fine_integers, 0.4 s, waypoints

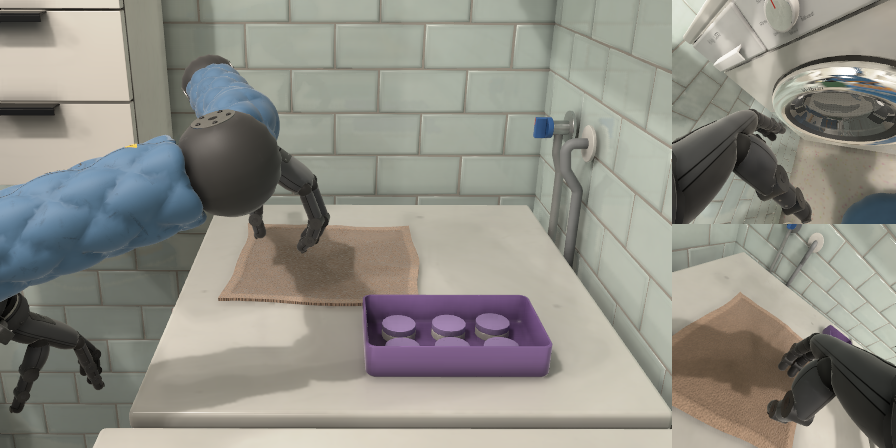R 613 -215 917, -7 8 -99, 62 -77 -11, 46, tips 16 15 123, 26 78 124, 6 79 125, -15 79 121. L 364 18 665, -11 0 -99, -99 0 11, 96, tips 17 13 122, 29 -106 123, 6 -107 125, -18 -107 121. Camera 21 -908 1298, 66 65 -38, 71 -71 0
61336,-21493,91715,-28691,-10116,585,4634,1623,1540,12322,2638,7793,12443,560,7855,12481,-1542,7868,12120,36405,1795,66478,21651,-21648,-1139,9600,1689,1267,12195,2906,-10599,12348,560,-10692,12459,-1799,-10700,12100

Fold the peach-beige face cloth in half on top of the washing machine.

65580,-33302,90028,-30083,-8571,109,4639,1631,1528,12323,2635,7799,12440,560,7850,12485,-1577,7850,12119,36410,1763,66509,21651,-21654,-1131,9600,1689,1267,12195,2906,-10599,12348,560,-10692,12459,-1799,-10700,12100
